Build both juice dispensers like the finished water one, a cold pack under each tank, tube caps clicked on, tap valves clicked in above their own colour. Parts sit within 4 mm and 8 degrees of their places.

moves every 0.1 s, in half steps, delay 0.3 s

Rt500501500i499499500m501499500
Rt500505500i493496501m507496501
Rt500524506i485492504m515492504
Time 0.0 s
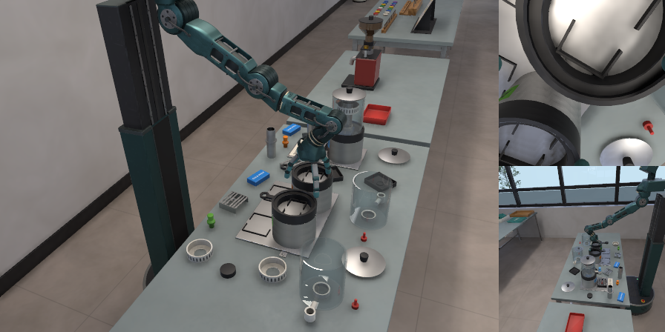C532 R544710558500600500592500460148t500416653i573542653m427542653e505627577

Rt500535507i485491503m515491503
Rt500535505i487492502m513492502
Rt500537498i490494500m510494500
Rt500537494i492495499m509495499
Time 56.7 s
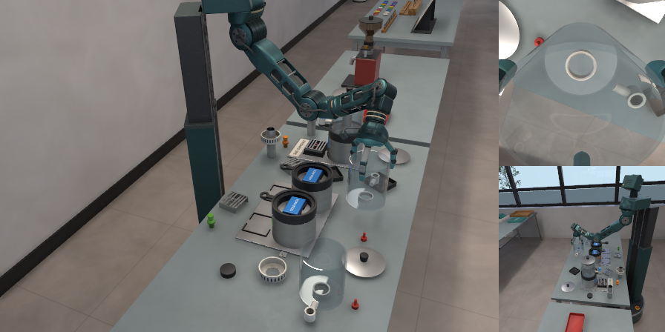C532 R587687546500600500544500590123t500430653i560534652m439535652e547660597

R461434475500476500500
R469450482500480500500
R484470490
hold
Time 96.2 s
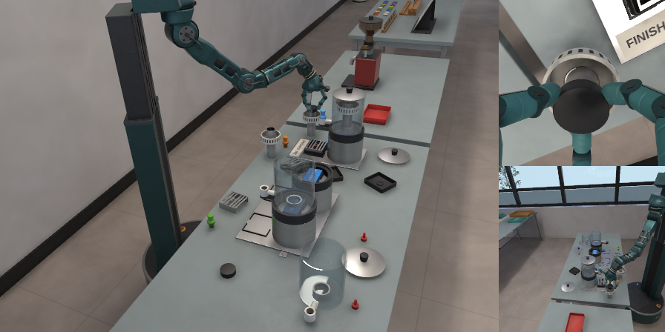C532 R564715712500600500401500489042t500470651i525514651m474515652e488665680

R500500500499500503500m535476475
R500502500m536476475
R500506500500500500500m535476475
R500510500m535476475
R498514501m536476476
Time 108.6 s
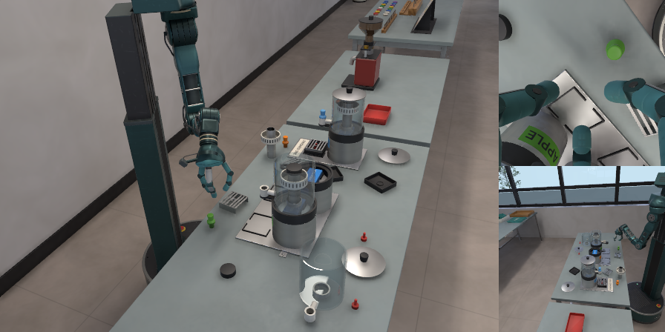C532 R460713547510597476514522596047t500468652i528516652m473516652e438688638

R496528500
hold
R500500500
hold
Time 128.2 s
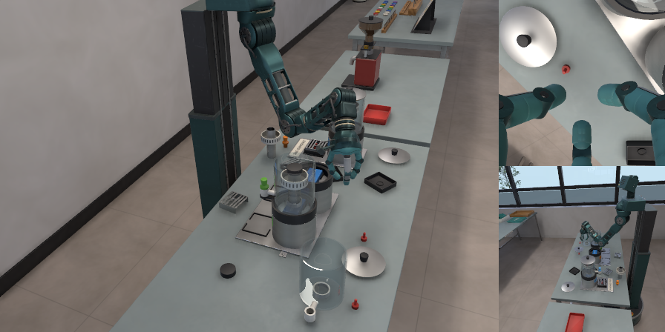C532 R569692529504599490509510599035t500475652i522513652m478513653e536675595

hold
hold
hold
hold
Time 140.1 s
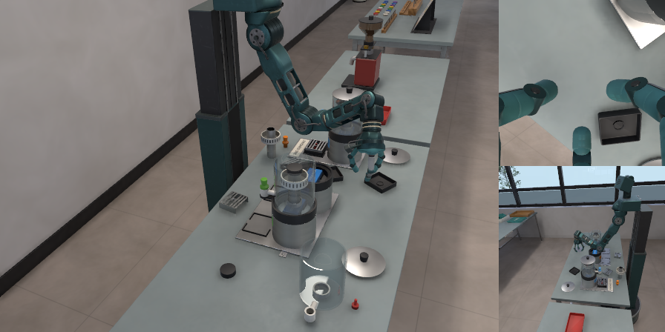C532 R593705557497600504508497600051t500466653i529517653m471517653e549675604

R522460410503510501500
R517466424503508501500
R514474444501506502500
R507486470
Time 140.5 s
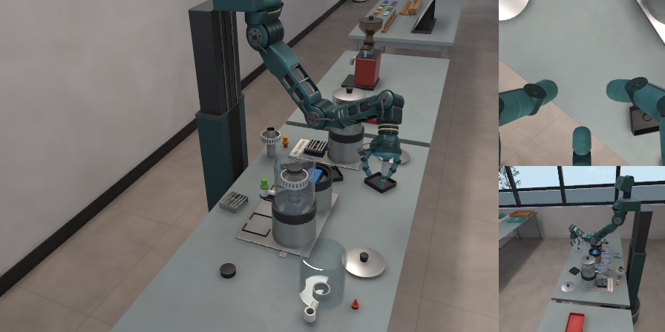C532 R599696535495600507516494599051t500466653i529517653m471517653e558661589

R502494490
hold
hold
R500502500
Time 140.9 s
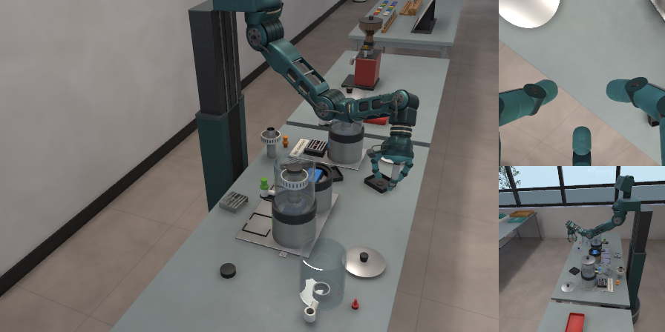C532 R600692527494599508519493598051t500466653i529517653m471517653e561653583

R500508500e500506500
R500518500e500518500
R500532500e500534500
R500544500e500544500
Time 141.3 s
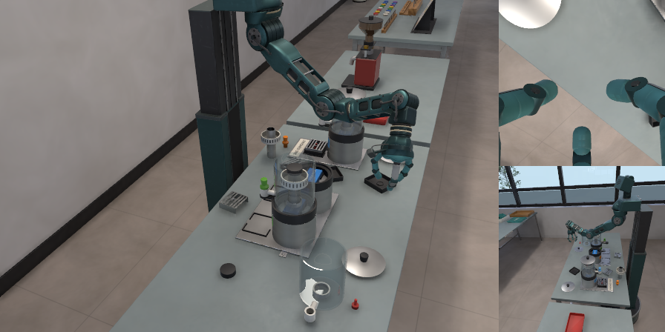C532 R600692527494600507519494598051t500466653i529517653m471517653e561653583

R500554500e498548501
R500554500e498546501
R500548500e500544500
R500542500e500542500
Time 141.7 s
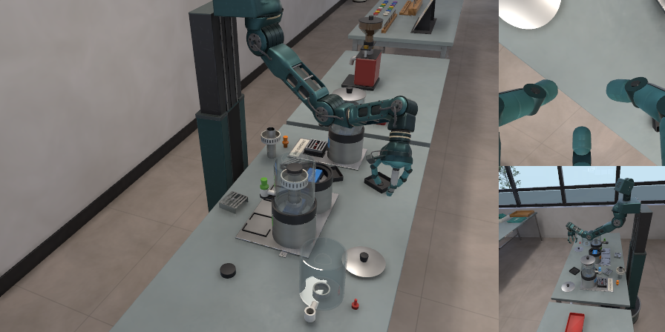C532 R600701527494600507519494598051t500466653i529517653m471517653e561661584

R500540500e500542500
R500540500e500542500
R500542500e500542500
R500540500e500540500
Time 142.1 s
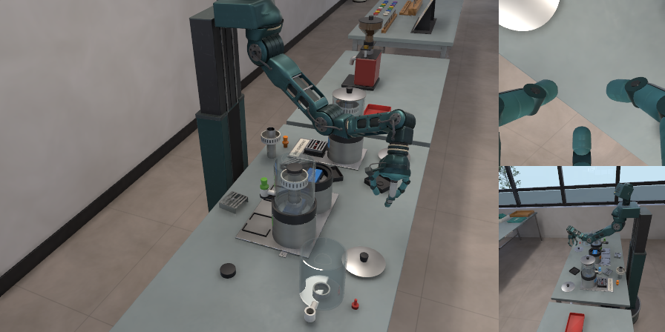C532 R600710527494600507519494598051t500466653i529517653m471517653e561670584

R501538502e500540500
R501540502e500542500
R500542500e500542500
R500542500e499542498
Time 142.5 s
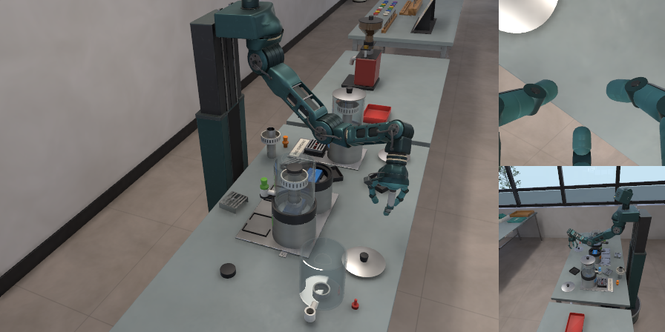C532 R600718527494600507519494598051t500466653i529517653m471517653e561679584

R500538500e501540497
R500530500e501538497
R500516500e501526497
hold
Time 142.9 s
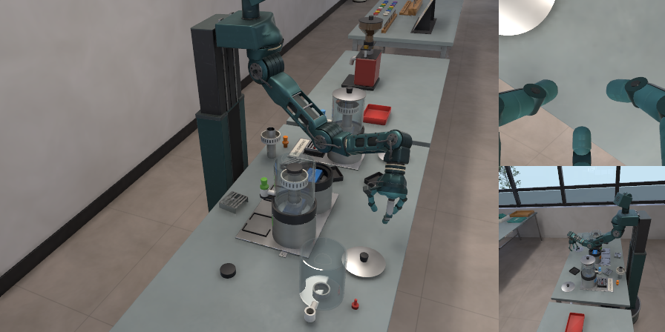C532 R600727527494600507519494598051t500466653i529517653m471517653e561687584

hold
hold
hold
hold
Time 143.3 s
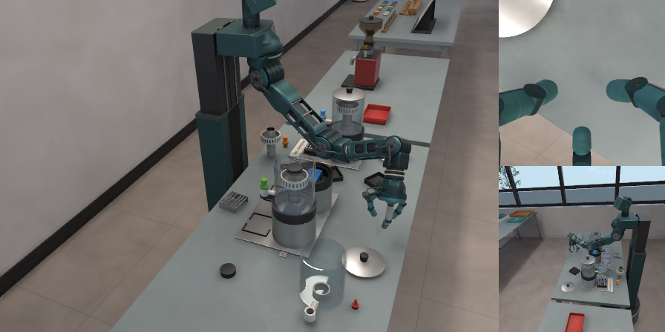C532 R601729527494600507519494598051t500466653i529517653m471517653e561690583

R486498478
R472492454499500498500
R453488430496498497500
R443490419496498496500
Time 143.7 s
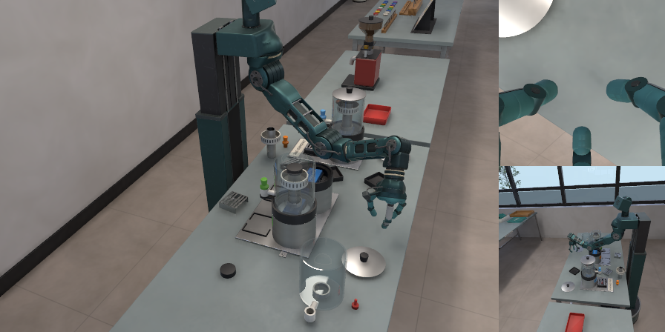C532 R600730526494600507519494598051t500466653i529517653m471517653e561690583

R436490414495498494500
R434492414493498495500
R440504425493496495500
R449514439493496495500
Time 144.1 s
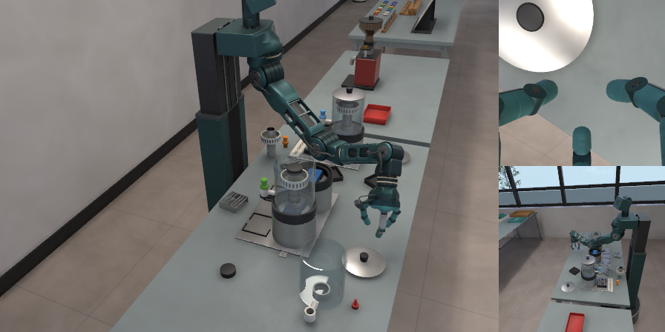C532 R589727510497600505517496598051t500466653i529517653m471517653e555687574

R470528463
R488534486
R499526498
hold
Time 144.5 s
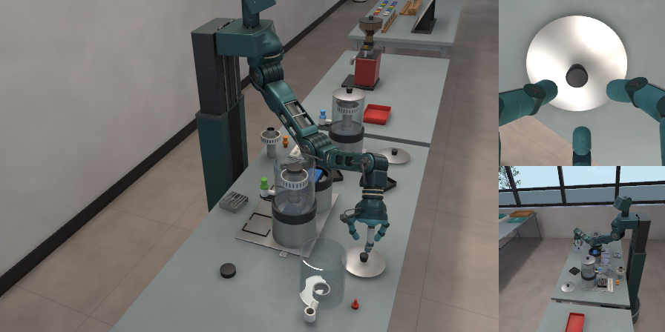C532 R579730497500600501515499599051t500466653i529517653m471517653e548686569

hold
hold
R501516502t500506500i496497500m504497500
R501530502497500499500
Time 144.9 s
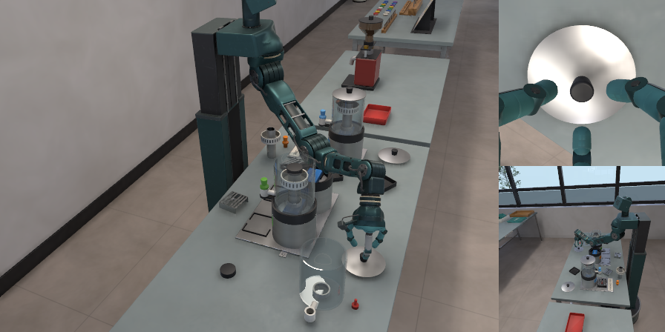C532 R578733497500600501515499599051t500466653i529517653m471517653e548687569

R502538504t500506500i496497500m504497500
R501532502t500506500i496497500m505497500
R500528500t500506500i496497500
R500522500t500506500i496497500m505497500
R500514500t500506500i496497500m505497500
